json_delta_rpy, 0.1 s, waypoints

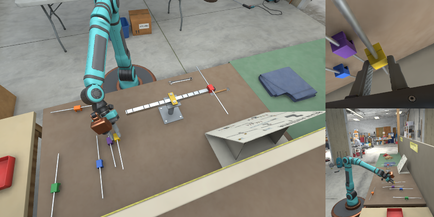R 725 -237 71, 73 9 -68, 11 96 25, 26. Camera 1066 -164 788, -46 25 -85, 44 90 3

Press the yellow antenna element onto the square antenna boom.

{"arm": {"position": {"x": 0.1, "y": -0.7, "z": 3.1}, "rotation": {"roll": -0.2, "pitch": -0.2, "yaw": 0.5}, "grip": 0.00}}
